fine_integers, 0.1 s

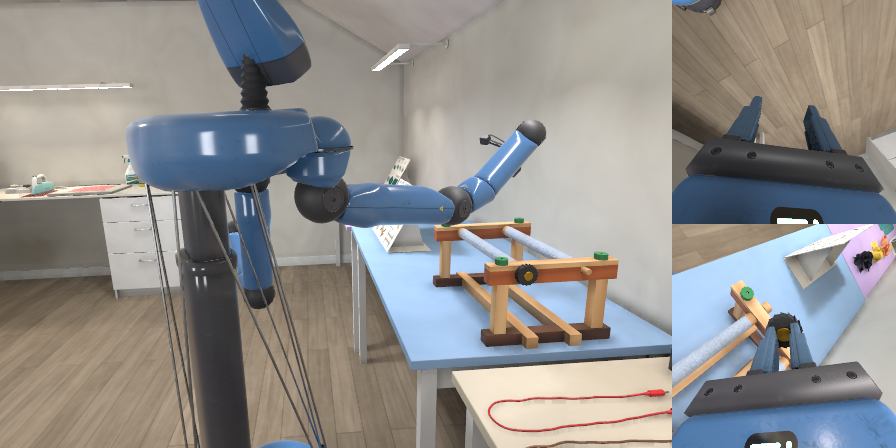R 736 -94 1173, 11 72 -69, 71 43 56, 20. L 117 546 786, 3 22 -98, -44 88 18, 60. Base. Camera -348 -995 1371, 50 84 -23, 86 -52 -3
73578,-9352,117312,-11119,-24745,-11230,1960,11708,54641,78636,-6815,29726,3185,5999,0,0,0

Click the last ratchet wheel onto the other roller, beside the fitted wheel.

73706,-9181,117255,-11128,-24752,-11194,10,11778,54759,78532,-6817,29742,3159,5999,-2164,-2334,-297
